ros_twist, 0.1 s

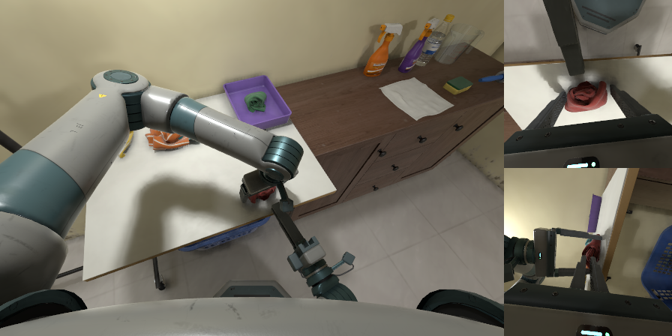R 376 -71 866, 89 46 1, 1 0 -100, 10. L 444 -28 846, 24 12 -96, -43 90 0, 107. Base. Head 0 56. Camera 124 -1 1446, 56 0 -83, 0 -100 0

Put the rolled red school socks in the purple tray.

right_twist: {linear: {x: 0.000, y: 0.000, z: 0.000}, angular: {x: 0.00, y: 0.00, z: 0.00}}
right_gripper: {position: 0.010}
left_twist: {linear: {x: -0.001, y: -0.012, z: 0.000}, angular: {x: 0.00, y: 0.00, z: 0.00}}
left_gripper: {position: 0.104}
cmd_vel: {linear: {x: 0.000, y: 0.000}, angular: {z: 0.00}}
head: {pan: 0.00, tilt: 0.00}
